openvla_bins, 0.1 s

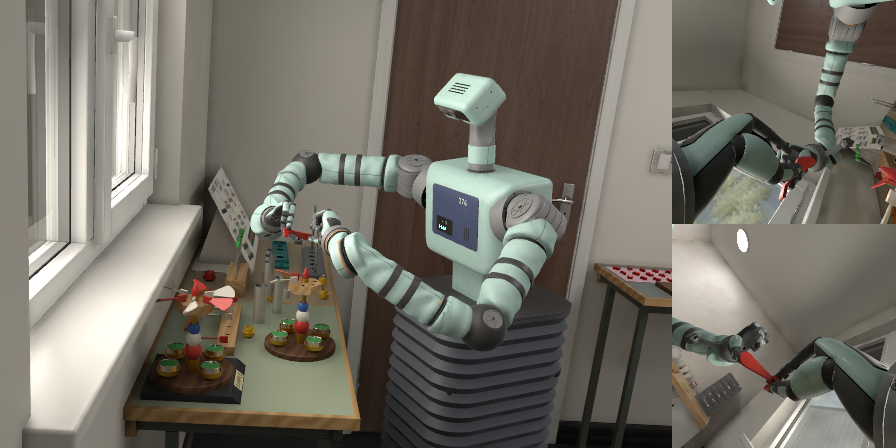R -108 10 1543, 9 52 -85, 33 -82 -47, 0, tips 13 33 105, 14 46 106, 5 38 54. L -50 18 1525, -58 24 78, -11 92 -37, 7, tips 13 -25 105, 13 -54 106, 5 -37 62. Base. Camera 689, 9 -97 -23

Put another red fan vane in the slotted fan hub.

128 128 128 128 128 128 0 128 128 128 128 128 128 128 128 128 132 127 123 126 128 128 22 128 128 128 128 128 128 128 128 128 128 128 128
